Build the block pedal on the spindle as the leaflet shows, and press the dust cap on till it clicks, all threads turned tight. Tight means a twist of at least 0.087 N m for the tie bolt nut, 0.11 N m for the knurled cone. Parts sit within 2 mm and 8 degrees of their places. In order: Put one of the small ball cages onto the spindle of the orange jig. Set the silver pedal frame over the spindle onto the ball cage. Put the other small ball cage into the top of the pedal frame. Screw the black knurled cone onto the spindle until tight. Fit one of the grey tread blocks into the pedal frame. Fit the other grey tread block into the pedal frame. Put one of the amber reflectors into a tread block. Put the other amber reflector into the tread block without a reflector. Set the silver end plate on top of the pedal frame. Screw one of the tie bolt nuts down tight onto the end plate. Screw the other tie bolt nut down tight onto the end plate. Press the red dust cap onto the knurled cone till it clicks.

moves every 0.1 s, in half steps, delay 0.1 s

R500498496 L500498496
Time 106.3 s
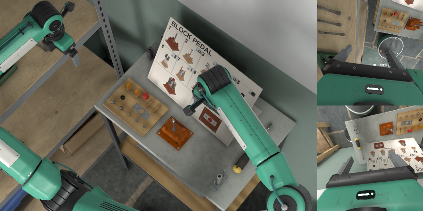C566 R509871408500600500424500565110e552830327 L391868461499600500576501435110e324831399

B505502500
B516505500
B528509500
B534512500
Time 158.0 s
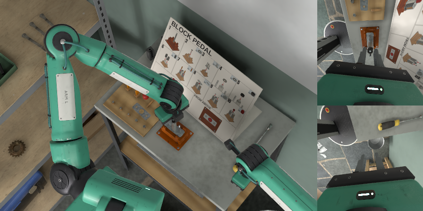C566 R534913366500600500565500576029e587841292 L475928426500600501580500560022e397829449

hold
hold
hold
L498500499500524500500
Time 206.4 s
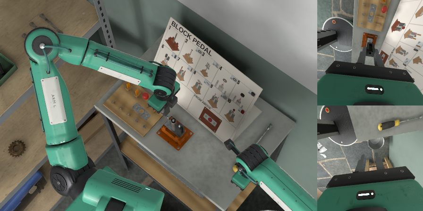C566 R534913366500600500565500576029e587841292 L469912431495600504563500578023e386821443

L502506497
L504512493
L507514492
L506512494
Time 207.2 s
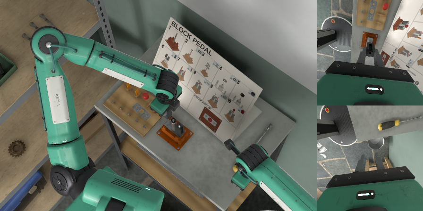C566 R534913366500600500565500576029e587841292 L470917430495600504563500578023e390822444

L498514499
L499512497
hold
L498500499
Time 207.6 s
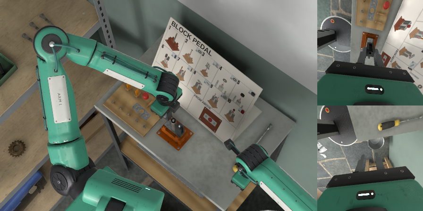C566 R534913366500600500565500576029e587841292 L470920430495600504563500578023e392823444

hold
hold
L498506499
L498518499
L498534499e518518513
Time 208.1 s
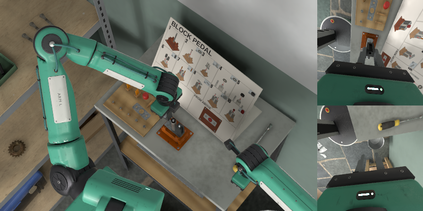C566 R534913366500600500565500576029e587841292 L470920430496600504563500578023e392823445

L498546499
L497548498
L497542498
L497534498
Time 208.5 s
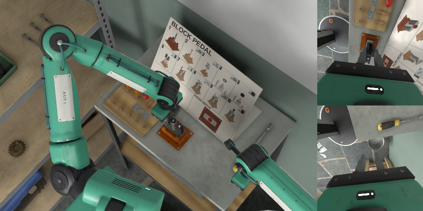C566 R534913366500600500565500576029e587841292 L470930430496600504563500578023e396826447

L497526498500498500500
L498518499
L498510499
L497504498
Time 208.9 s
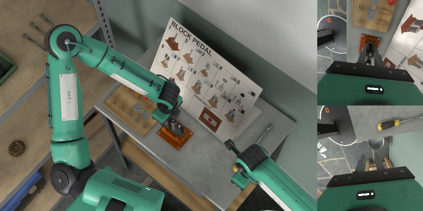C566 R534913366500600500565500576029e587841292 L470936430496600504563500578023e399828449

hold
hold
L496504500500500500510
L497504498500500500507
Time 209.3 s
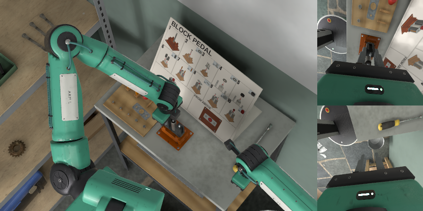C566 R534913366500600500565500576029e587841292 L470936430496600504562500578023e399828449

hold
hold
L498494499
L498484499
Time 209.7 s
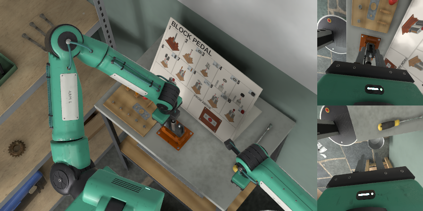C566 R534913366500600500565500576029e587841292 L470937430496600504562500578030e400829449

L500472500
L501452498e481488493
L498436499500502500500e472484488
L493446503499514502500e470492491
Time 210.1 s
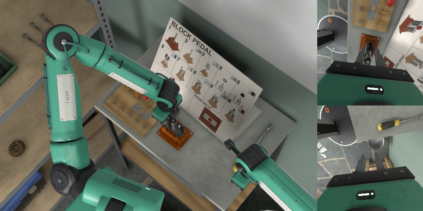C566 R534913366500600500565500576029e587841292 L470931430496600504563500578030e396827448

L490464508499526502495
L489482510500526500500
L490494508498524499500
L489500510497528501500
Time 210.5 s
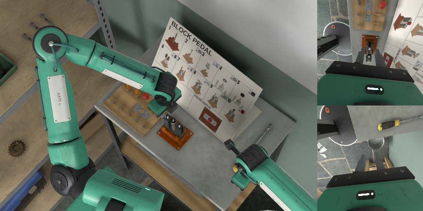C566 R534913366500600500565500576029e587841292 L469923432496600504573500568030e390826446

L487504513499538502500
L479508523499560502500
L471512529497582501500
L466516533496596500500e447550517
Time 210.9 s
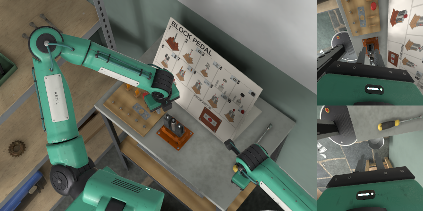C566 R534913366500600500565500576029e587841292 L466924436496600504591502541025e385830448

L467516536496600500500e451552515
L466516538497600501500e454546510
L467514536499600502500e457540505
L468514534500600500500e460538501
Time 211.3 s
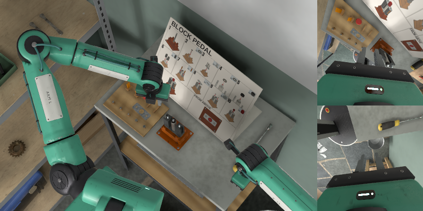C566 R534913366500600500565500576029e587841292 L459927444498600502595503468025e373841451

L468514534498600499500e461538499
L468514534497598501500e463534499
L467516536500600500500e464536497
L468516534500600500500
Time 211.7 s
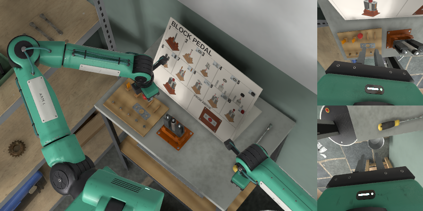C566 R534913366500600500565500576029e587841292 L452931452499600501547501411025e363849450

L467514536500602500500
L468514534501600498500
L470516531501594498500
L476522525501574498500e493504496
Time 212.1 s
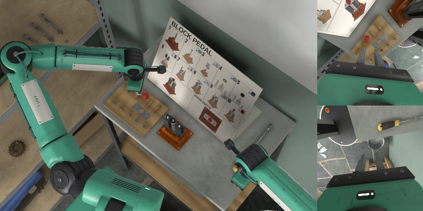C566 R534913366500600500565500576029e587841292 L445935460500600500473500404025e355856449

L482528517500552500500
L490524508502528501500
L497516501502510501500
L499506497
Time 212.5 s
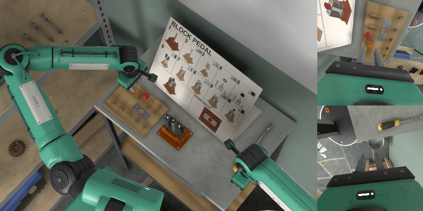C566 R534913366500600500565500576029e587841292 L441941465501600500436500423025e353857448

hold
hold
hold
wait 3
L499508497
